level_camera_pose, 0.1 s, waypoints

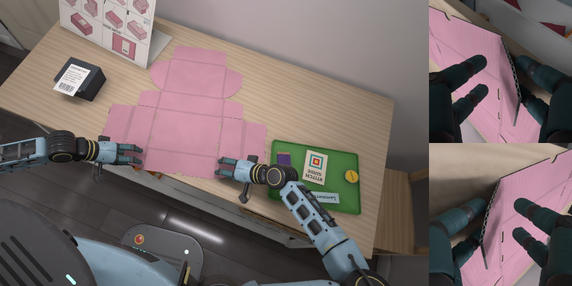R 80 828 249, -62 72 30, -74 -67 9, 27, tips 19 -22 131, 19 22 131, -19 22 131, -19 -22 131. L -214 828 285, 68 72 14, -73 67 10, 28, tips 19 22 131, 19 -22 131, -19 -22 131, -19 22 131. Base. Camera 862, 5 92 38, 100 -6 0
R520707312438572530426433509027t500500500i500500500m500500500r500500500 L446707321568572514427567510028t500500500i500500500m500500500r500500500 B500500500

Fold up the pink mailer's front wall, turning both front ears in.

R520707312438573530426433509023t500505500i500496500m500496500r500505500 L446707321568572514427567510022t500494500i500506500m500506500r500495500
